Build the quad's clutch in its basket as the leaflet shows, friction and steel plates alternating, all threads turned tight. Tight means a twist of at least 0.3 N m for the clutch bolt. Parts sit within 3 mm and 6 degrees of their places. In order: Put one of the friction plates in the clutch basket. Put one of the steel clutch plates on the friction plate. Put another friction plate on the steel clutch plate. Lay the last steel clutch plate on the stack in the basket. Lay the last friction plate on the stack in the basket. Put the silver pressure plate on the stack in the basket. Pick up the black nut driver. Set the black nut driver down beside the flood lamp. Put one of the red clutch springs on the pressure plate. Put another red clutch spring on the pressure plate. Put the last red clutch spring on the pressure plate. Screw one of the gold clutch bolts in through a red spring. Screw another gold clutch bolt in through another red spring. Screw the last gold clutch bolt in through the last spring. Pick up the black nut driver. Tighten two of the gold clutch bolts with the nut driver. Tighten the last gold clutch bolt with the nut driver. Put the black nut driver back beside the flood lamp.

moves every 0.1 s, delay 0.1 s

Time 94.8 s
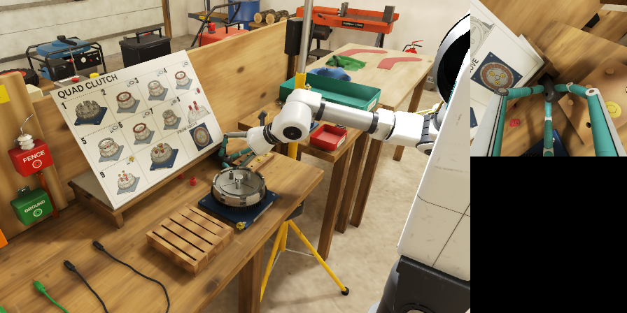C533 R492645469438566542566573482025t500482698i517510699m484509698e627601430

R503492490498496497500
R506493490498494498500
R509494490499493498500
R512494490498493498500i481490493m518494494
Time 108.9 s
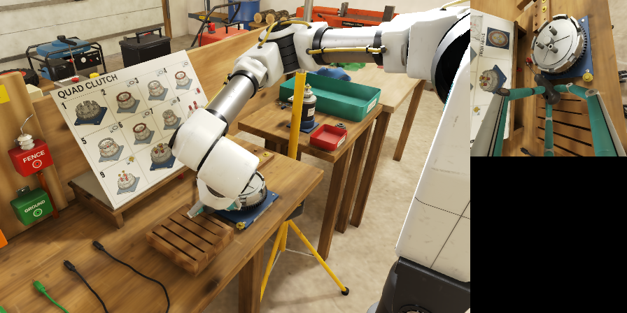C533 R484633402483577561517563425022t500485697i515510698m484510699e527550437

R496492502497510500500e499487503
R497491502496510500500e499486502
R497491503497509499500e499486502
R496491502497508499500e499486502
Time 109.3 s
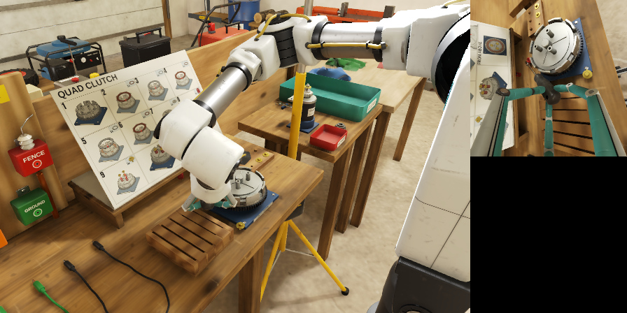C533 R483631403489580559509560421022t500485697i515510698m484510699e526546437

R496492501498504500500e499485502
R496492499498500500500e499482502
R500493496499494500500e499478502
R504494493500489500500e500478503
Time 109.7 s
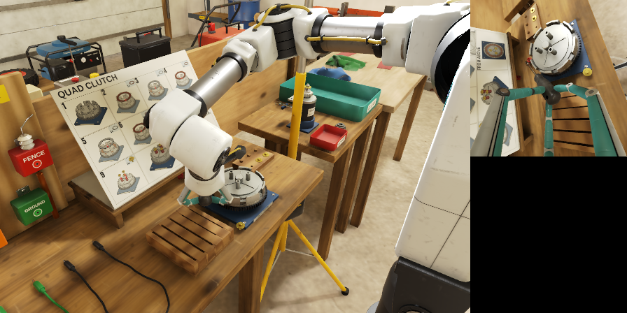C533 R482629404492582557506558419022t500485697i515510698m484510699e526540437

R509495491500485500500
R511496490500482500500
R513497491500480500500
R513497492500479500500
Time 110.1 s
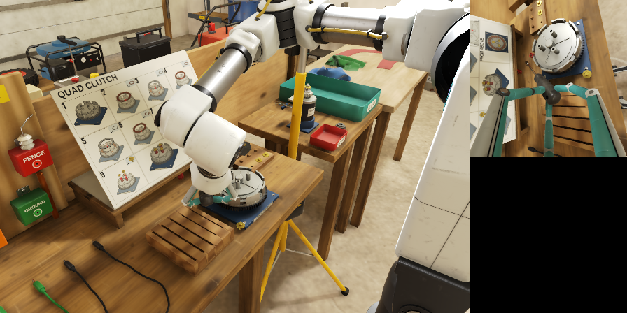C533 R484628401483582555519557420022t500485697i515510698m484510699e527536439

R513497492500478500500
R513498493500479499500
R511498494500481499500
R508498496501484500500
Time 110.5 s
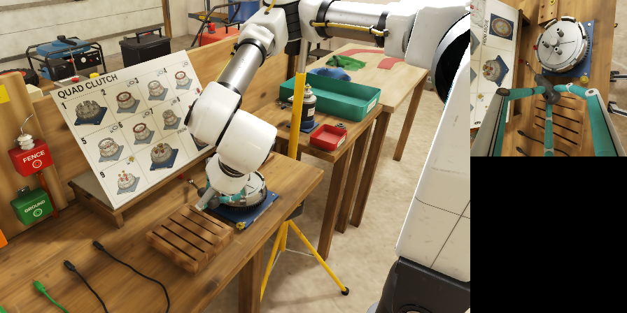C533 R486627399472582550535557426022t500485697i515510698m484510699e529533442

R506499496i461479480m538478480
hold
R501499498500498500500
hold
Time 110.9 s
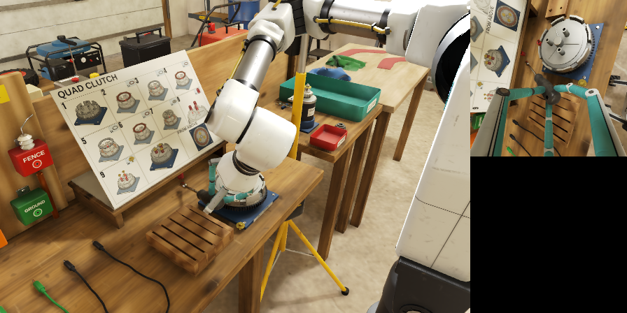C533 R488627398466582546545557432022t500486697i515510698m484510699e532532444

hold
hold
R498501503501500501500
R495503509502499501500
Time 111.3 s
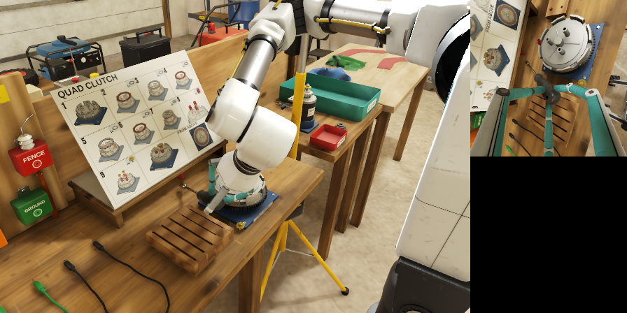C533 R488627398466582545546557432022t500486697i515510698m484510699e532532444

R493506515502498501500
R492507518502498501500e510495508
R491506518502498501500e510495508
R490505518
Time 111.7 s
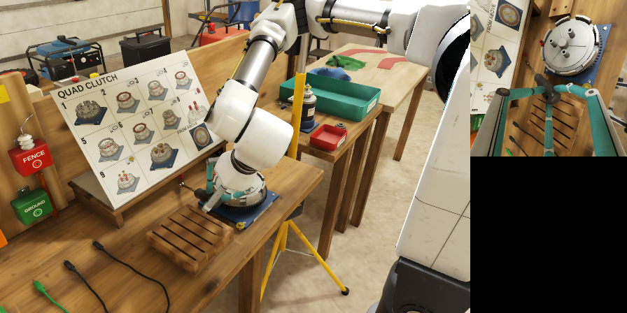C533 R486629403464581546547558433022t500486697i515510698m484510699e535531446

R488503517502499500500
R488501517
R489500515
R491499513
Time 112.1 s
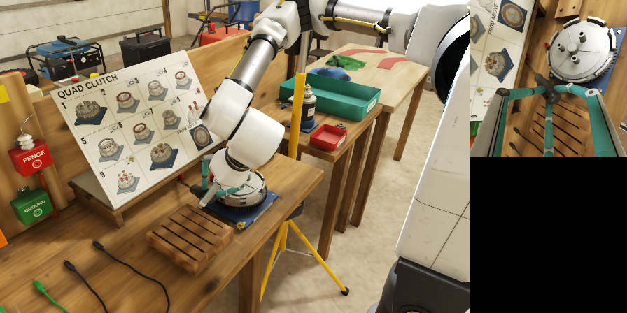C533 R482631409464580547547559435022t500486697i515510698m484510699e537530448

R496499510501500500500
R500499507502501500500
R501499504502503500500
R501499501501505500500
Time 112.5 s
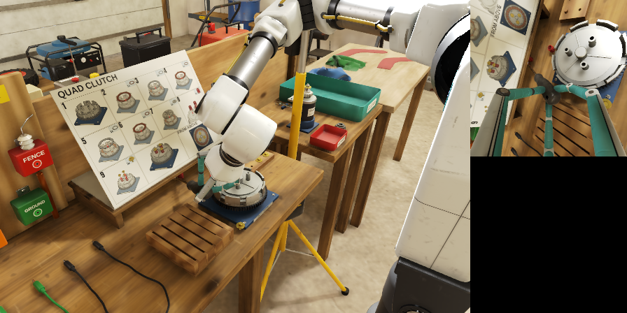C533 R480631412464580547547560435022t500486697i515510698m484510699e539530449

R500499499501508500500m539479480
R499499498501509500500
R499500498501510500500
R498500498501510500500
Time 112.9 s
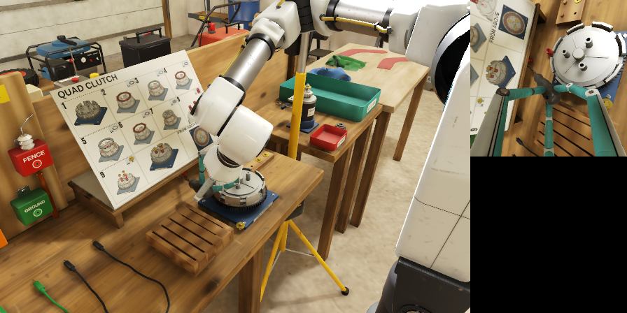C533 R481631413468580550543560432022t500486697i515510698m484510699e537531448

R499500499501511500500
R499499499501511501500e491505492
R499499499501511501500
R498499499501510501500
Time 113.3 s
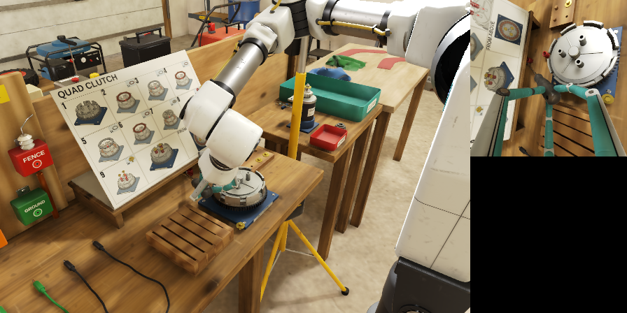C533 R481631413474580554535560428022t500486697i515510698m484510699e534533446

R499499499501511501500
R498499500500511501500
R498497500500511501500
R498496501499511500500
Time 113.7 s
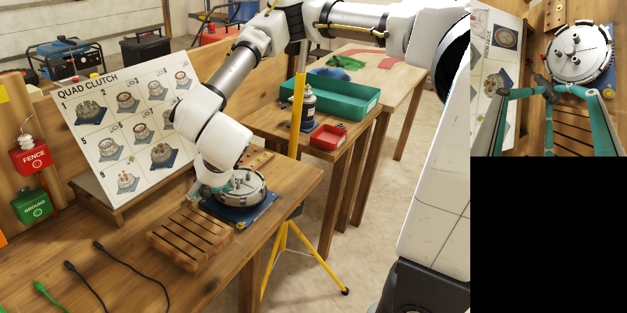C533 R480631414480579558524561424022t500486697i515510698m484510699e531535443

R499494502497511500500
R499492503496511500500
R499490505495511500500
R499488506495510501500
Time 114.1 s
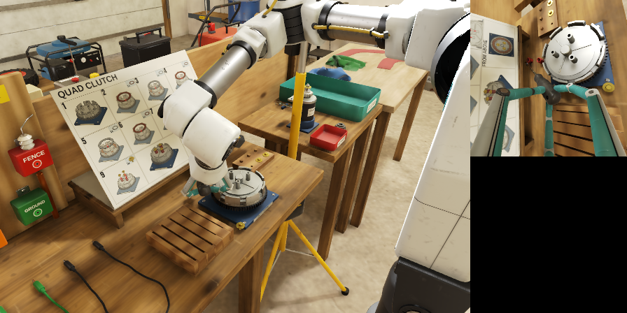C533 R480630415487581557515558420022t500486697i515510698m484510699e532536444

R499487507494510500500
R499486507493511500500
R499486507493511500500
R500487507494511501500
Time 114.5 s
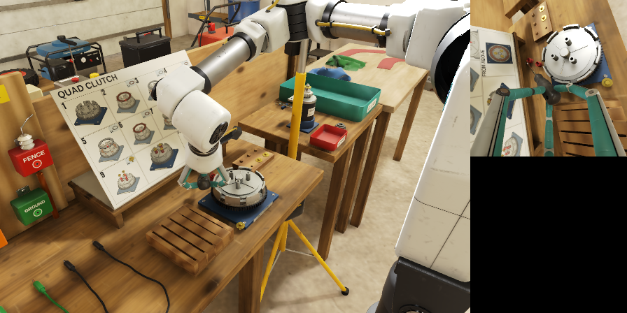C533 R480627417493585553507553416022t500486697i515510698m484510699e535535446

R500488507494511501500
R501488507494510501500
R501489506495509500500e511496508
R501489506495508500500e510495507
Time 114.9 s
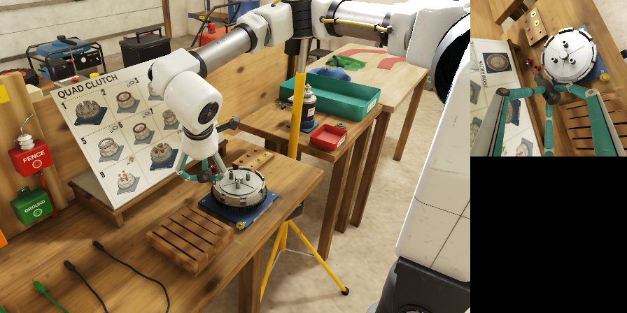C533 R480624419498588547496547412022t500486697i515510698m484510699e538534449

R499487504496506501500
R498486503497503501500
R497488500498499501500
R496493495500497500500
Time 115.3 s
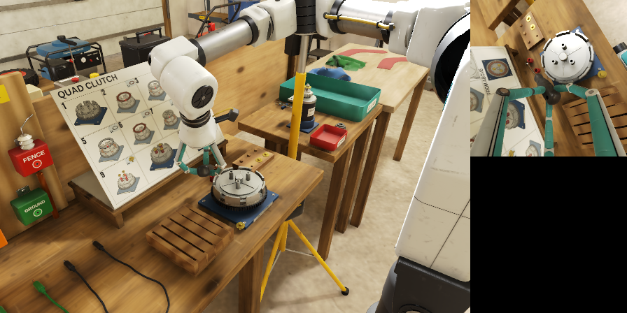C533 R480620421501591542489541410022t500486697i515510698m484510699e542532451

R496497489501494500500
R495500485502493499500
R494503479503490499500
R492505473504489500500
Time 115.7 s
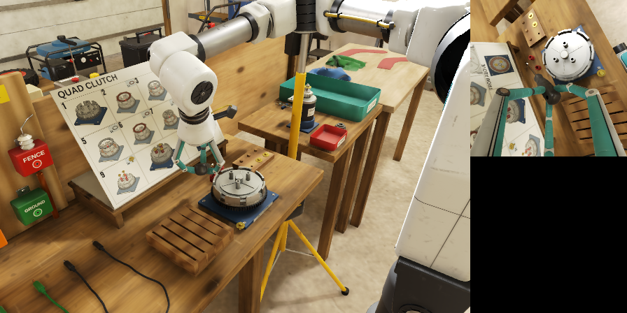C533 R479619418498591542495542409022t500486697i515510698m484510699e539532449

R490507467505488500500
R488507463506488500500
R488507461506488500500
R487508459506489500500
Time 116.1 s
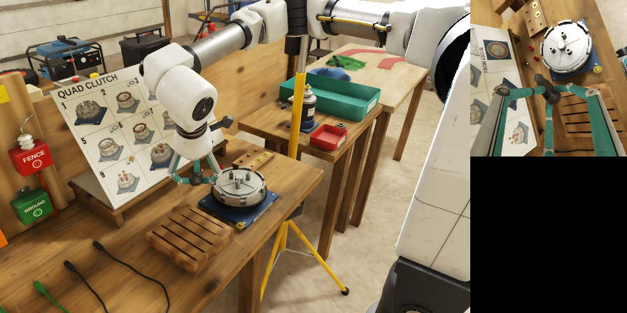C533 R476621410494589545505545411022t500486697i515510698m484510699e533533445

R487508459506490500500
R487509458507491500500t500525490i460480480e468505466
R487509459507492500500e469505464
R488508461506492500500e472503465
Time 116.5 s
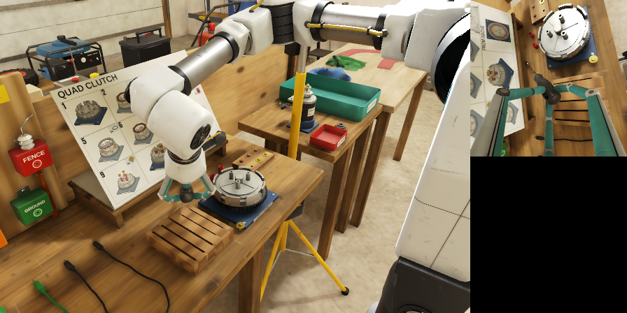C533 R471624398489586550515551415022t500486697i515510698m484510699e523535435

R490506467505493500500e478506470
R493504475504495500500e484504477
R496502485
hold
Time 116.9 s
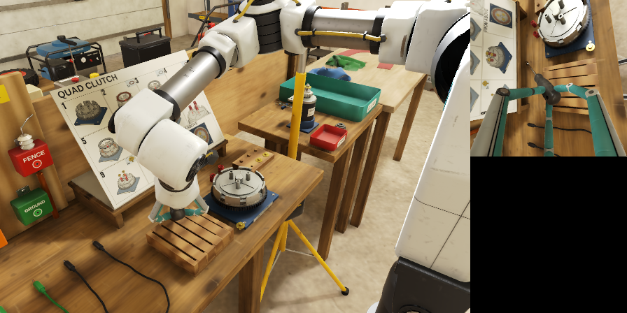C533 R467627387485583554522556420022t500486697i515510698m484510699e514537423

hold
R500499498
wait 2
R494502501502499498500
R487504503504499496500
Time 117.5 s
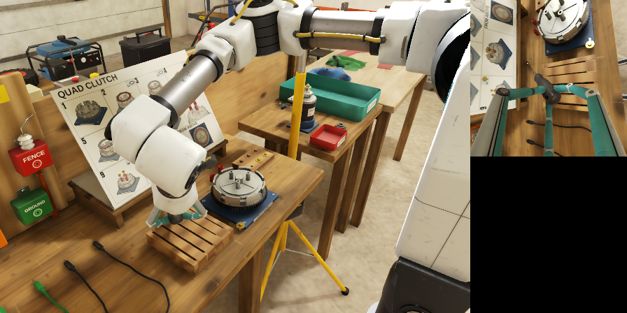C533 R467627386484582554522557421022t500486697i515510698m484510699e514537423

R480508506505499494500
R477509507506499493500
R475511507506499493500
R475511507507499493500
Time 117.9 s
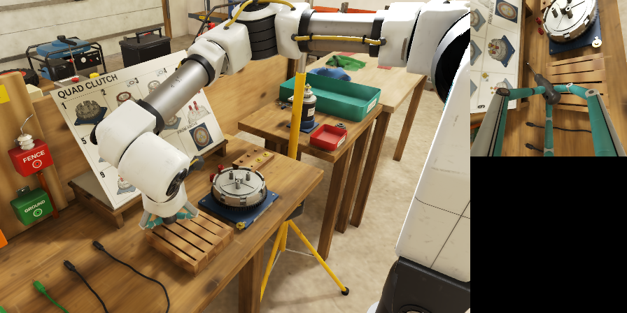C533 R462629388488581558526558423022t500486697i515510698m484510699e511538419

R474511507507500493500m540480480
R474511507507500493500
R476510506507500494500
R479511505508500494500
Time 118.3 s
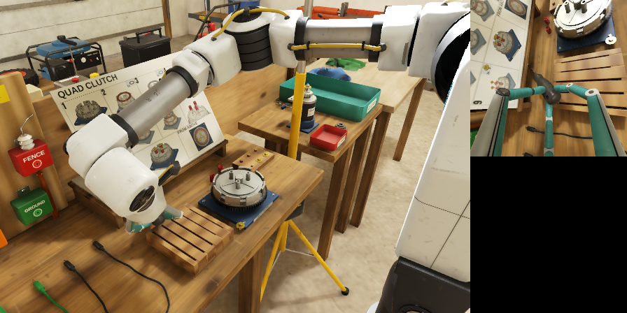C533 R453633392496577564532562428022t500486697i515510698m484511699e507542408

R480512502509501495500
R481514500510501495500
R485515499510500495500
R490514501509498496500
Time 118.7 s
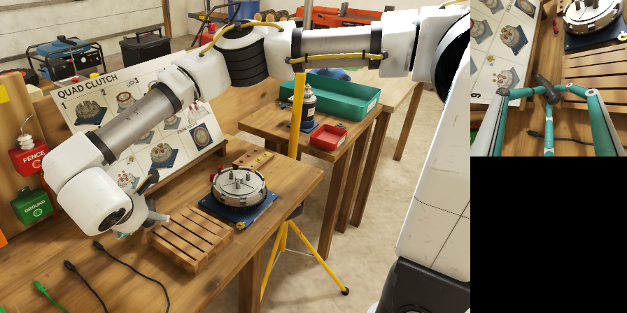C533 R447637393501571571535566433022t500486697i515510698m484511699e503547397

R495512504508495497500
R498509507507493498500
R500506509505492498500
R501505510504492498500
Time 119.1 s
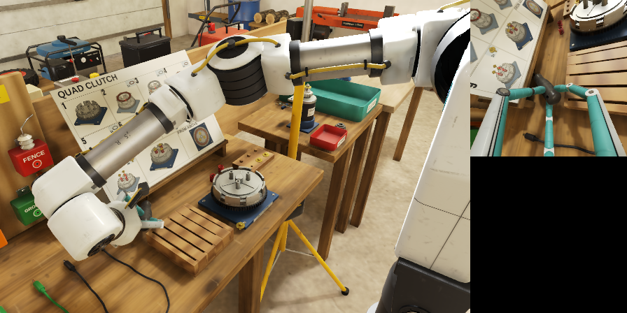C533 R445641395501565576540569440022t500486697i515510698m484511699e502549393

R502503511503492498500
R502503512503492499500
R502502513502491500500
R503502514502491501500
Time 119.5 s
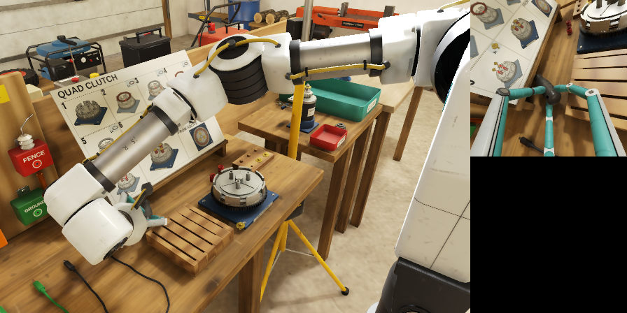C533 R445642399495562578547570447022t500486697i515510698m484511699e503549396

R504502515502491502500
R505502516501492503500
R506501517500491505500
R508500518498491507500
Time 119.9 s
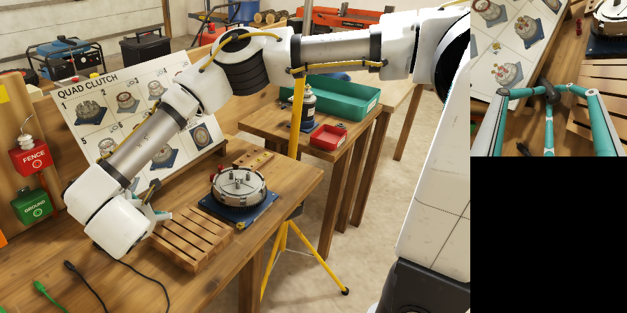C533 R445643404486561578551572453022t500486697i516510698m484511699e505547403

R510499519497490509500
R512500519496490510500
R514499520495490510500i459481479m539479479
R514499519495490510500
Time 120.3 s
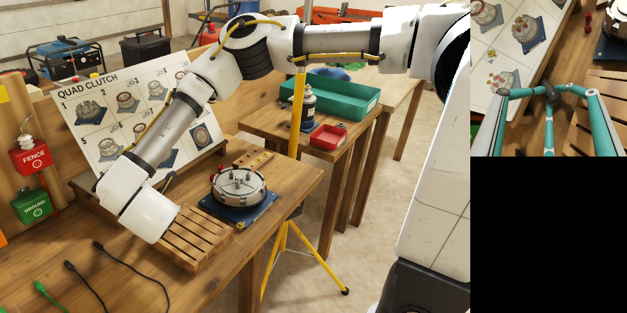C533 R447644410472561574549575456022t500486697i516510698m484511699e509542414

R516498519494490510500
R516499519494489510500
R517499520494489510500e526484539
R518500520494489509500e527485537
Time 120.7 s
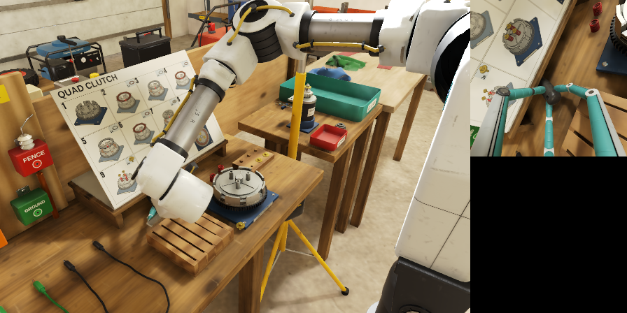C533 R450644415459562566546577456022t500486697i515510698m484511699e515538424

R519500522495489508500e528486535
R519501524496488506500e530488534
R517501522498489505500e528491530
R514501519499490503500e524492524
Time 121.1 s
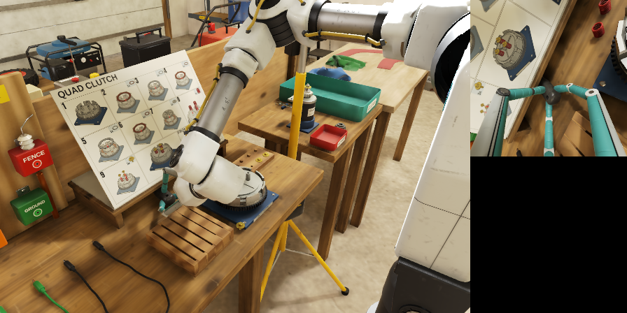C533 R456644423444562555544579457022t500486697i515510698m484511699e526533438

R509500511e515494515
R505499505e508496508
hold
hold
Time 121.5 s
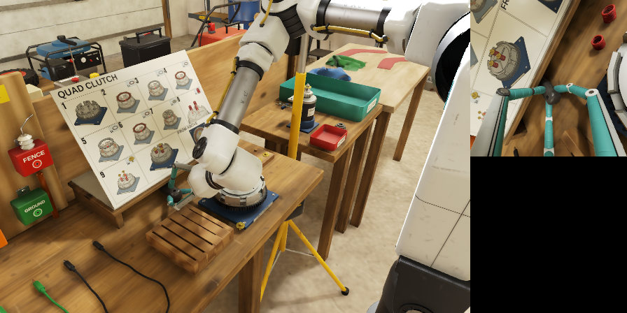C533 R458645427439561550546579460022t500486697i515510698m484511699e529531441

hold
R500499499500502502500
R499500499498504504500
R499501498498505505500
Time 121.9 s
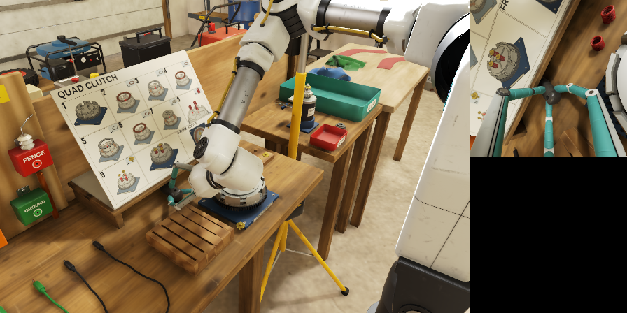C533 R458645427439561551545579459022t500486697i515510698m484511699e529532441

R499500498497506505500
R500500497498507504500
R500498496498507503500
R501499495499508501500
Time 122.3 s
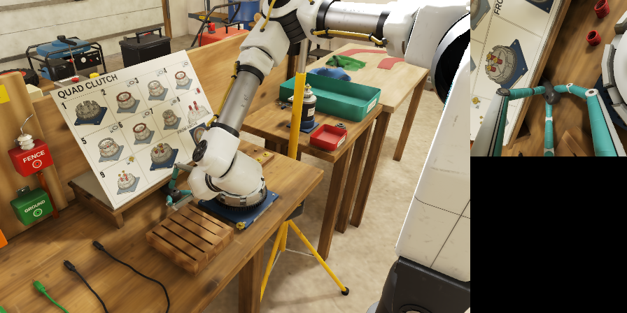C533 R458645427440560553537580453022t500486697i515510698m484511699e529535441

R501498494500508501500
R501498494500509500500
R501497494500509500500e491504491
R502497494501509499500m540480479
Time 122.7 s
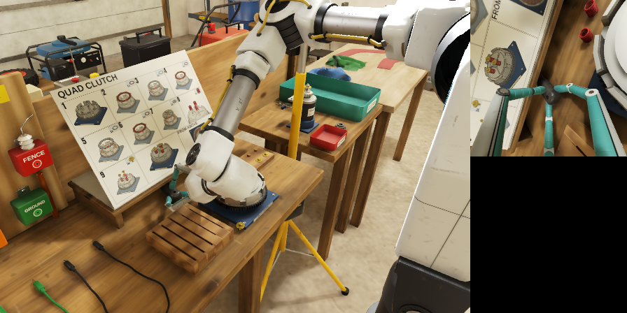C533 R458645426444560558533580450022t500486697i515510698m484511699e528537440

R503497493501509499500
R503497492501508498500
R504497493501508497500
R504497494502508496500
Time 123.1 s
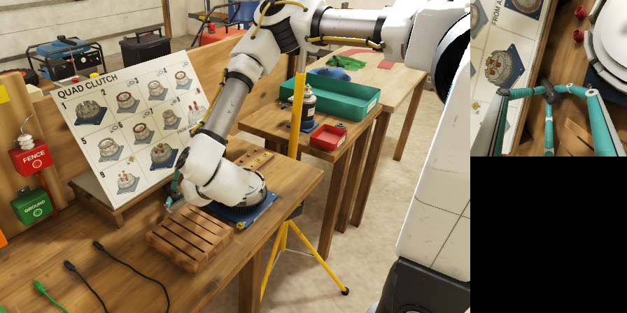C533 R460645424452561563530579447022t500486697i515510698m484511699e524539436

R503496494502508496500
R503496494502508496500
R503496494501508495500
R503496493501508495500
